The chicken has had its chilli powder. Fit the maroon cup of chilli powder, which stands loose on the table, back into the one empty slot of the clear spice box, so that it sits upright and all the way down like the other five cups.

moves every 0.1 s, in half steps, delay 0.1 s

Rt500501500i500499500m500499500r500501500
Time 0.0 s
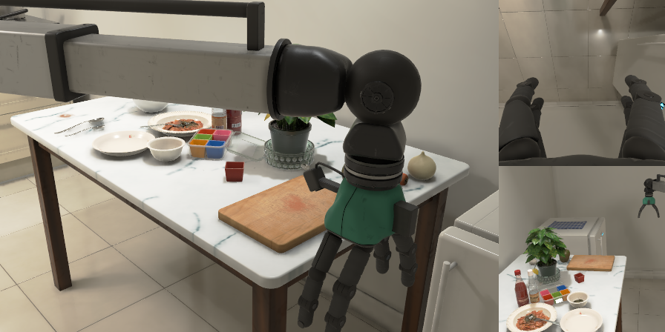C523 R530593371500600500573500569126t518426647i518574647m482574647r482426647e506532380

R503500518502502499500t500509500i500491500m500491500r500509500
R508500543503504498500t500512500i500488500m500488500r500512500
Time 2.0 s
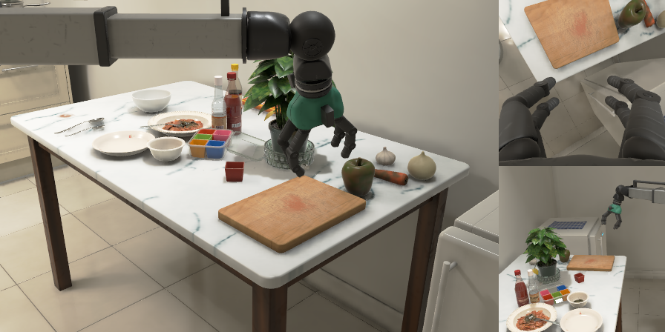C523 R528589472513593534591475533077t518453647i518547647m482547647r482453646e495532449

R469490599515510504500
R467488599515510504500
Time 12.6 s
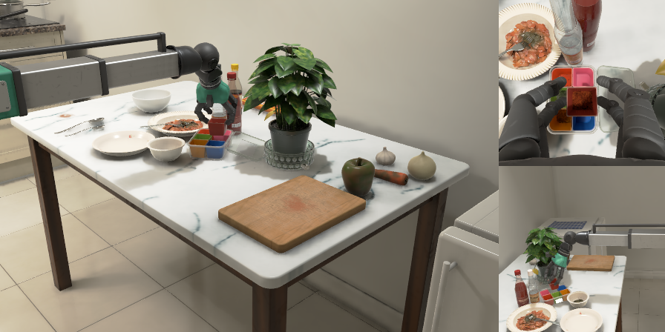C523 R472619619508583555599500485044t518470647i518530647m482531646r482469647e448567569

Rr500508498
hold
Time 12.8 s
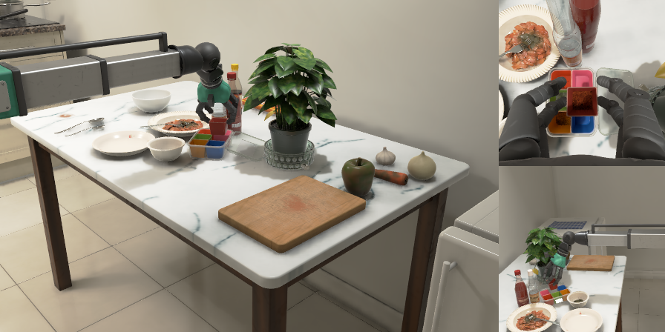C523 R473619620508583555599500485044t518470647i518530647m482531647r482469647e449567569

Rm500492499
hold
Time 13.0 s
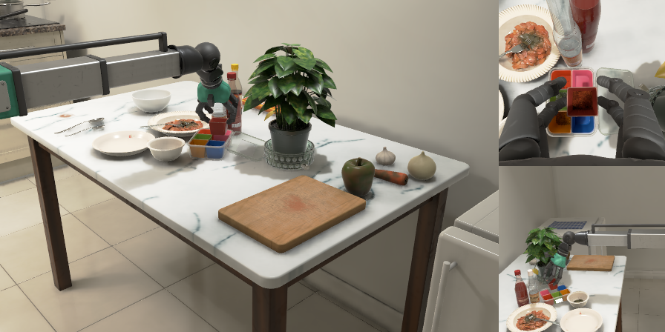C523 R473619620508583555599500485044t518470647i518530647m482531647r482469646e449567569

hold
Rm500491498r500508499
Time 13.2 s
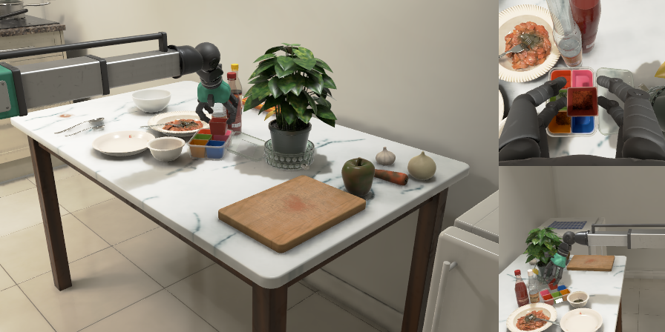C523 R473619620508583555599500485044t518470647i518530647m482532647r482469646e449567569

hold
R500510500e499510498
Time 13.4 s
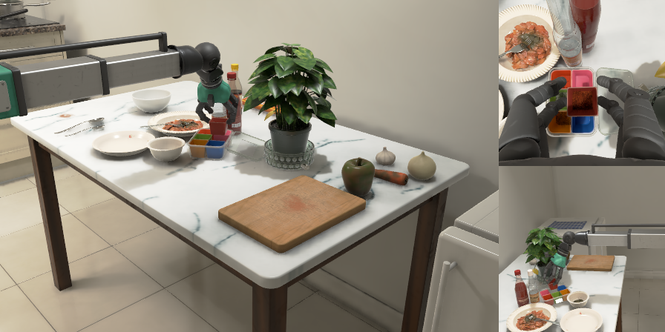C523 R473619620508583555599500485044t518470647i518530647m482532647r482469646e449567569

R500526500e499528498
R500540500r500509498e500538500
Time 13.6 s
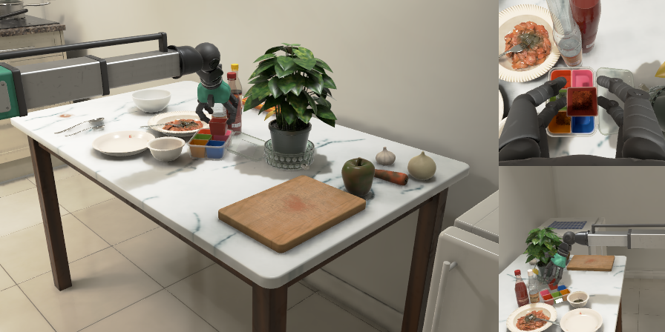C523 R473619620508583555599500485044t518470647i518530647m482531647r482469647e449568569

R500544500e500542500
R500536500m500491498e499538498
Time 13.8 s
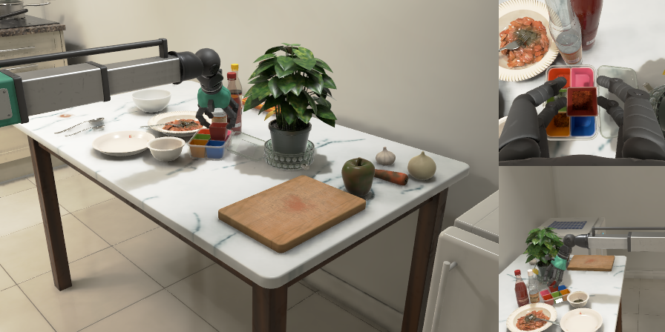C523 R473624620508583555599500485044t518470647i518530647m482531647r482469647e449573569

R500520500e499522498
Rr500509498
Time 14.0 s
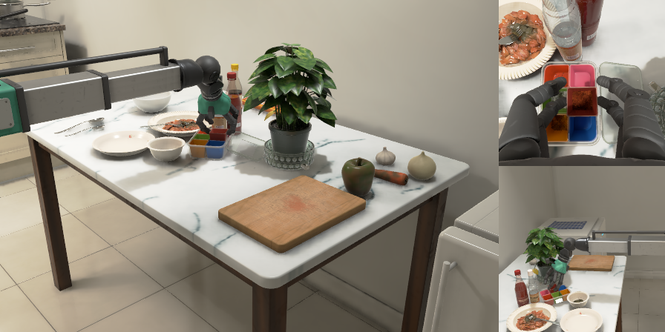C523 R473628620508583555599500485044t518470647i518530647m482531647r482469647e449577569

hold
hold
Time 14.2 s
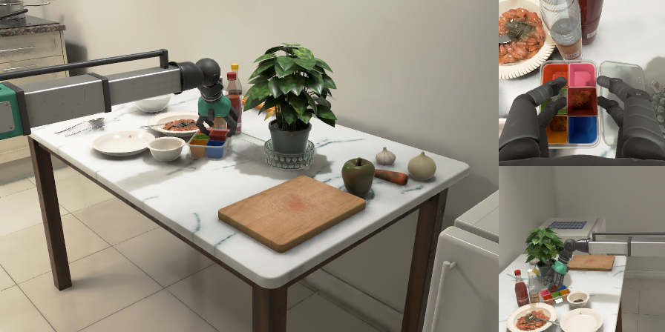C523 R473629620508583555599500485044t518470647i518530647m482531647r482469647e449578569

hold
Rt500495500i500505500m500496499r500504499
Rt500492500i500508500m500500499r500500499
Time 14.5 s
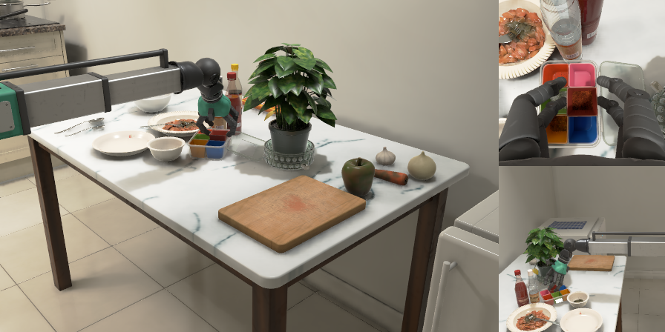C523 R473629620508583555599500485044t518470647i518530647m482531647r482469647e449578569

Rm500502499r500499499
Rm500502500r500498500
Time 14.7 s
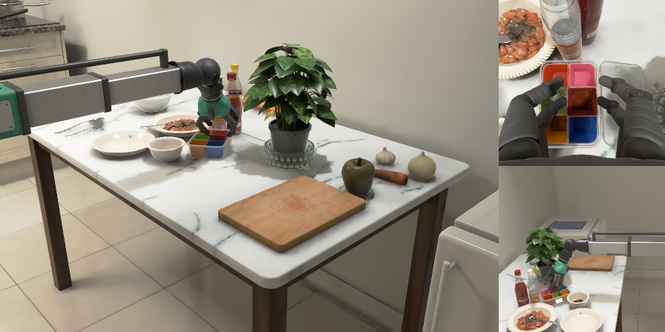C523 R473629620508583555599500485055t518464647i518535647m482532646r482468646e449578569

Rm500503500r500497500
Rm500504500r500496500
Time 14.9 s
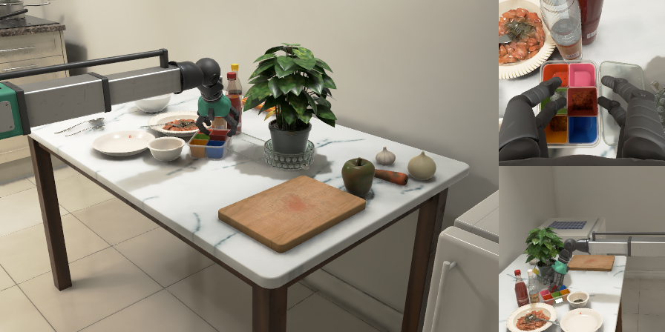C523 R473629620508583555599500485059t518462647i518537647m482533646r482467646e449578569

Rm500505500r500495500
hold
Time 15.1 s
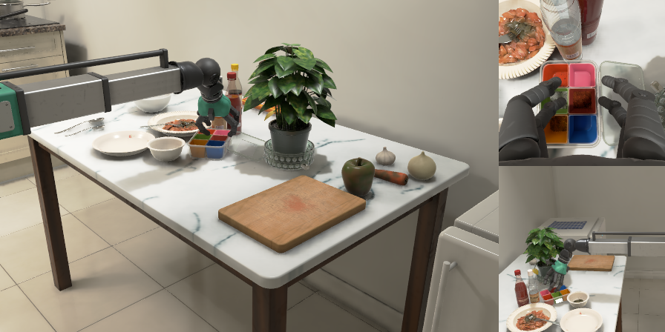C523 R473629620508583555599500485060t518462647i518538647m482535646r482465646e449578569

hold
hold
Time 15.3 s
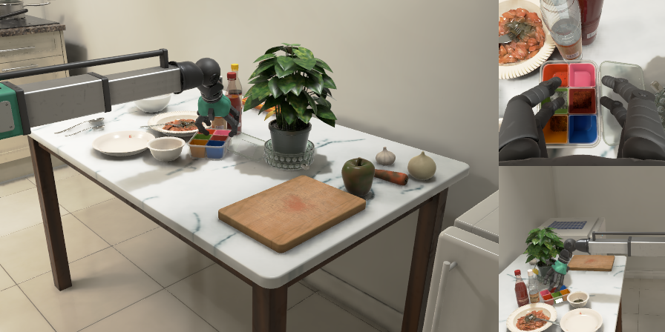C523 R473629620508583555599500485060t518462647i518538647m482538646r482462646e449578569

hold
R500490500e499492498
R500476500e499476498
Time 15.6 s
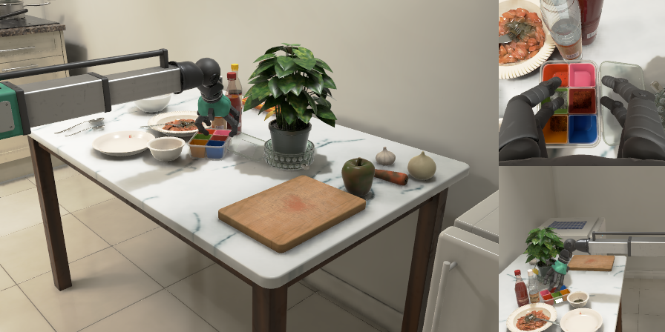C523 R473629620508583555599500485060t518462647i518538647m482538646r482462646e449578569

R500460500e500464497
R500448500e498458494
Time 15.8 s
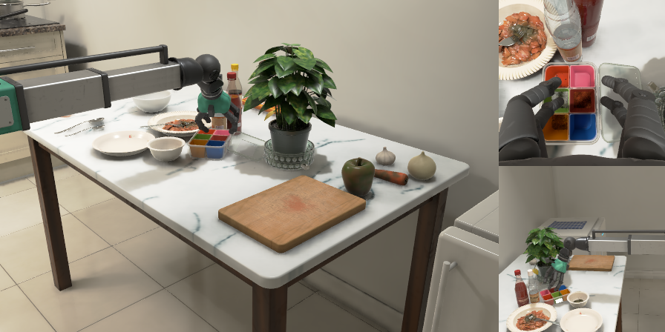C523 R473625620508583555599500485060t518462647i518538647m482538646r482462646e449575569

R500442500500502500500e499456491
R500446500e498458494
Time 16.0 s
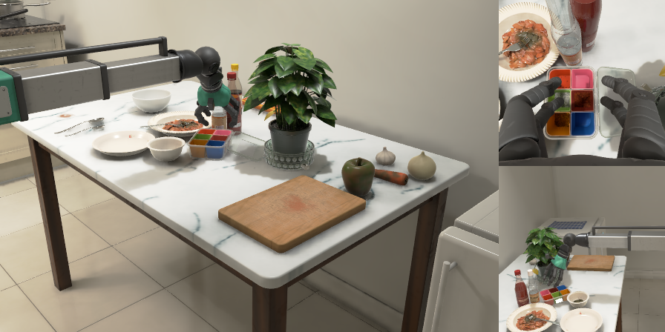C523 R473620620509582556599500485060t518462647i518538647m482538646r482462646e449570569

R500448500e500458497
R500448500e502458499
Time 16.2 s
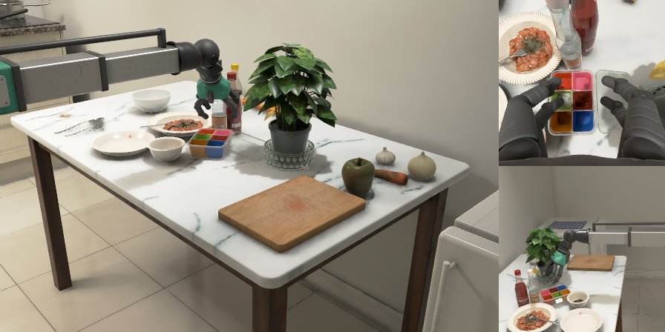C523 R473614620509582556599500484060t518462647i518538647m482538646r482462646e449565568

R500448500e500458497
R500454500e501458502
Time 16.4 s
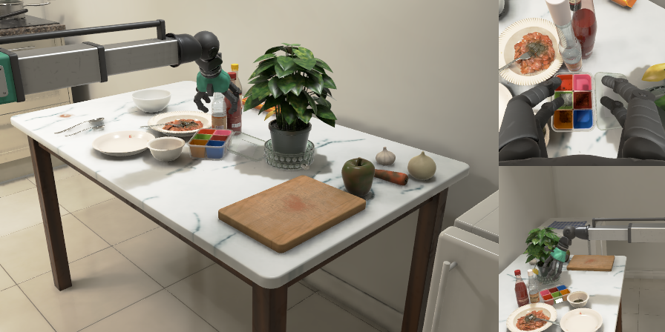C523 R473609620509582557599500484060t518462647i518538647m482538646r482462646e448560568

R500466500e503462508
hold
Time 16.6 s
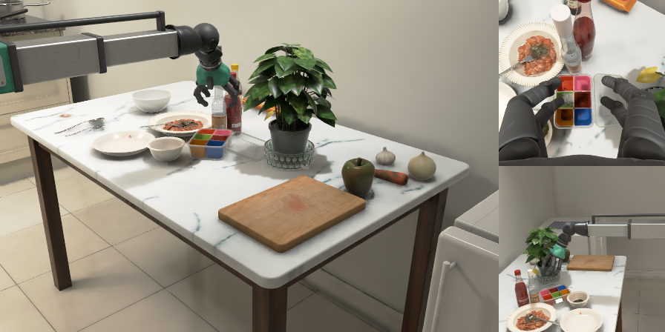C523 R473606620509582556599500484060t518462647i518538647m482538646r482462646e449555568

hold
hold
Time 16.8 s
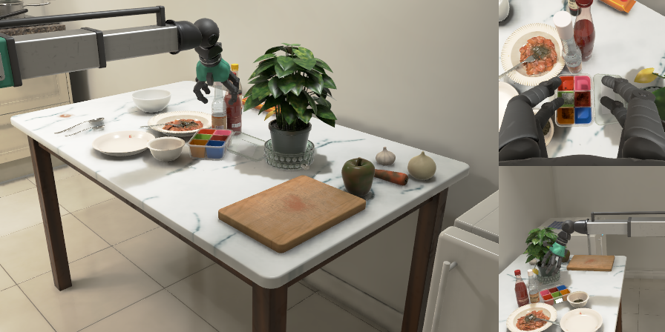C523 R473604620509583555599500484060t518462647i518538647m482538646r482462646e449552569

hold
hold
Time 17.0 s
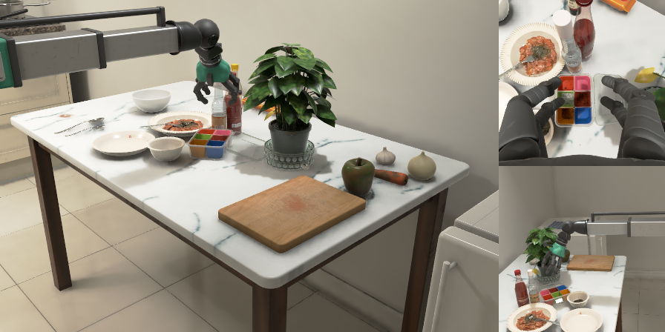C523 R473604620509583555599500484060t518462647i518538647m482538646r482462646e449553569

hold
hold
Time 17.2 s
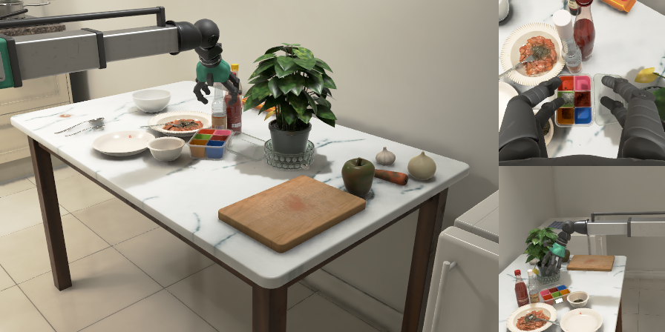C523 R473604620509583555599500484060t518462647i518538647m482538646r482462646e449553569

hold
hold
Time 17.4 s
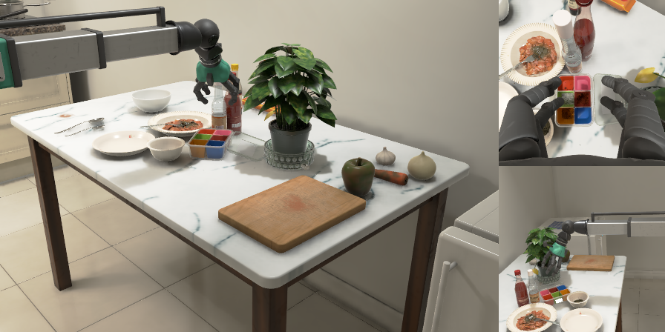C523 R473604620509583555599500484060t518462647i518538647m482538646r482462646e449553569

hold
hold
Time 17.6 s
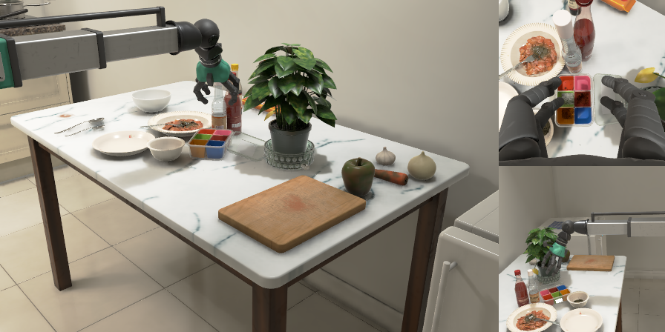C523 R473604620509583555599500484060t518462647i518538647m482538646r482462646e449553569

done
